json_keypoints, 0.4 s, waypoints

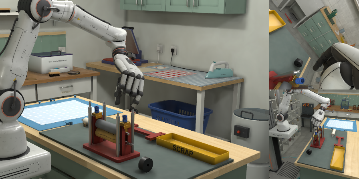R 537 -107 252, -33 -1 -95, 1 -100 1, 44, tips 21 22 177, 22 111 178, 9 62 105, -14 57 94, -30 55 85. Base. Camera -561 -1324 660, 67 71 -21, 73 -68 1
{"arm": {"points": [575.8, -106.4, 365.6, 536.5, -75.5, 252.0, 537.0, -139.2, 252.3], "thumb": [21.1, 21.6, 176.7], "index": [21.7, 110.8, 178.0], "middle": [8.9, 62.2, 105.2], "ring": [-13.8, 57.0, 93.9], "little": [-30.3, 55.3, 84.9]}, "base": [0.0, 0.0, 0.000]}

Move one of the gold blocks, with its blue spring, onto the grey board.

{"arm": {"points": [577.9, -104.7, 341.7, 537.2, -72.7, 228.8, 536.4, -136.3, 229.0], "thumb": [21.0, 21.4, 176.7], "index": [21.7, 110.2, 178.0], "middle": [8.9, 62.2, 105.4], "ring": [-13.8, 57.1, 93.1], "little": [-30.1, 55.3, 85.0]}}
